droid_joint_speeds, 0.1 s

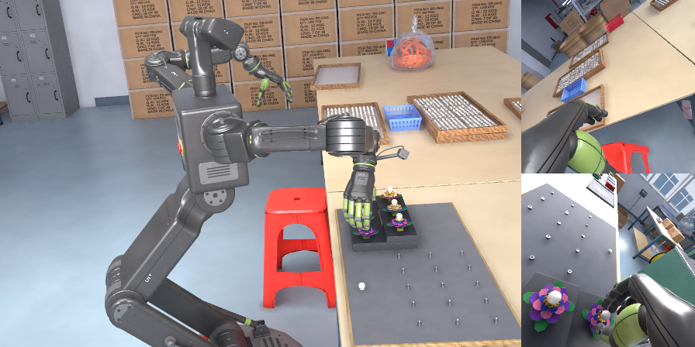R joints 99 42 -115 107 -85 106 7, 384 -274 74, 0 0 -100, -55 -84 0, 24, tips 15 27 124, 21 67 126, 4 66 125, -13 67 122, -27 69 109. L joints 60 121 -49 124 104 -57 11, 314 457 253, 0 0 -100, -100 0 0, 96, tips 15 12 123, 21 -106 124, 4 -106 125, -13 -107 122, -28 -104 102. Torso joints 347. Base. Camera -153 -1725 815, 17 92 -35, 97 -21 -9

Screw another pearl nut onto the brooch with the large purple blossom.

[0.14, 0.17, -0.21, 0.85, -1.14, -0.19, -1.29, 0.75, 0.000, 0.000, 0.000, 0.000, 0.000, 0.000, 0.000, 0.000, 0.000, 0.000, 0.000, 0.000, 0.000, 0.000, 0.000, 0.00, 0.00, 0.00, 0.00, 0.00, 0.00, 0.00, 0.00, 0.000, 0.000, 0.000, 0.000, 0.000, 0.000, 0.000, 0.000, 0.000, 0.000, 0.000, 0.000, 0.000, 0.000, 0.000, 0.000, 0.000, 0.000, 0.00]
